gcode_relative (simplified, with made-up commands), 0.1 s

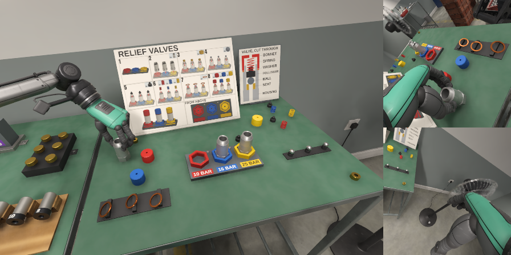R 327 -498 357, 0 1 -100, 100 1 0, 96, tips 15 -12 123, 21 106 124, 4 106 125, -13 107 122, -28 104 102. L 464 372 61, 0 1 -100, 1 100 1, 27, tips 15 -24 124, 24 -66 126, 6 -66 126, -10 -41 57, -21 -41 52. Base. Head 18 30. Camera 154 28 432, 74 26 -62, 30 -95 -5

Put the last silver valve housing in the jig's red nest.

T2 G91 G1 X0.2 Y-3.0 Z7.2 A0.0 B0.0 C-0.5 S12.7
T2 M100 (thumb) 0.0 -0.9 -0.9
